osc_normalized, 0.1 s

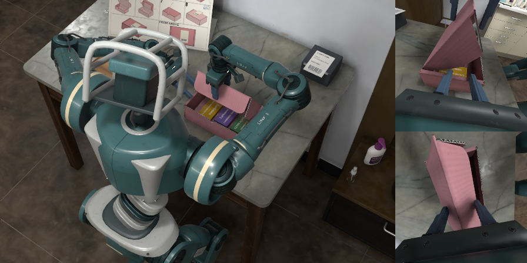R 435 1 170, 4 -1 -100, -100 3 -4, 60. L 429 116 92, -3 -87 -49, -100 4 -1, 39. Base. Camera -570 -594 1569, 48 33 -82, 55 -83 -1

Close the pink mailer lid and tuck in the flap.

[-0.025, 0.001, -0.036, -0.004, -0.051, 0.002, -0.04, 0.000, 0.000, 0.000, 0.000, 0.000, 0.000, 0.29, 0.000, 0.000, 0.000]
